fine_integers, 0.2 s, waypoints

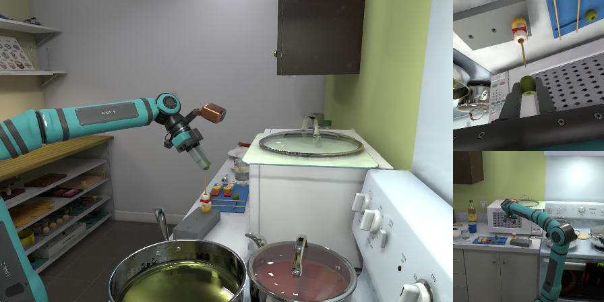R 521 240 207, 59 -19 -79, 31 95 0, 24. Base. Camera 642 -783 491, -5 97 -23, 100 5 -2
52126,24036,20653,3955,24503,-1354,2412,0,0,0

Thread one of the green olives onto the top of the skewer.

52054,24162,19436,3966,24498,-1359,2315,12,17,0
